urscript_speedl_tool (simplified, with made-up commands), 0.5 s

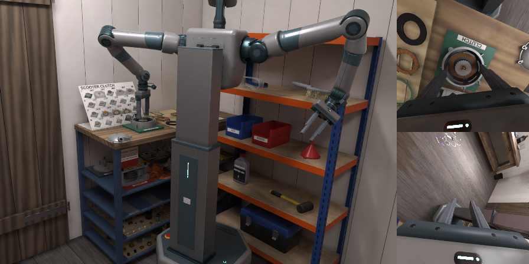R 523 426 1488, -61 71 -35, -78 -60 16, 42. L -343 523 2156, 0 100 0, -30 0 -95, 105. Base. Camera 1470, 1 28 96, 100 -4 0

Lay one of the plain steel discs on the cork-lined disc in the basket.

right: speedl(in_tool([0.000, -0.001, 0.000, 0.00, 0.00, 0.00]), a=5)
right: rq_move(170)
left: speedl(in_tool([0.016, -0.053, -0.040, 0.00, 0.00, 0.00]), a=5)
left: rq_move(26)
set_base([0.000, 0.000, 0.000])
